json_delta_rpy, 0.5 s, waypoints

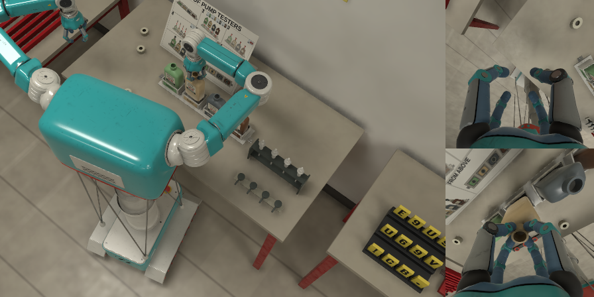R 425 -103 195, 0 0 -100, -99 13 0, 21, tips 0 -17 123, 17 0 123, 0 17 123, -17 0 123. L 350 362 279, -1 1 -100, 97 -24 -1, 50, tips 0 31 123, 32 0 123, 0 -32 123, -31 0 123. Base. Camera -539 -561 1796, 40 13 -91, 39 -92 4

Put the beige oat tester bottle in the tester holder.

{"right": {"position": {"x": 0.0, "y": 0.0, "z": -42.0}, "rotation": {"roll": 0.0, "pitch": 0.0, "yaw": 2.7}, "grip": 0.05, "thumb": {"thumb_x": 0.0, "thumb_y": 16.1, "thumb_z": -8.3}, "index": {"index_x": -24.3, "index_y": 0.0, "index_z": -14.4}, "middle": {"middle_x": 0.0, "middle_y": -23.1, "middle_z": -14.2}, "ring": {"ring_x": 23.1, "ring_y": 0.0, "ring_z": -14.1}}, "left": {"position": {"x": -0.1, "y": -0.3, "z": 0.4}, "rotation": {"roll": 0.0, "pitch": 0.1, "yaw": 0.0}, "thumb": {"thumb_x": 0.0, "thumb_y": -0.2, "thumb_z": -0.2}, "index": {"index_x": -0.4, "index_y": 0.0, "index_z": -0.1}, "middle": {"middle_x": 0.0, "middle_y": -0.5, "middle_z": 0.0}, "ring": {"ring_x": -0.7, "ring_y": 0.0, "ring_z": -0.1}}, "base": {"forward": -0.2, "left": 0.0, "turn_left": 0.0}}
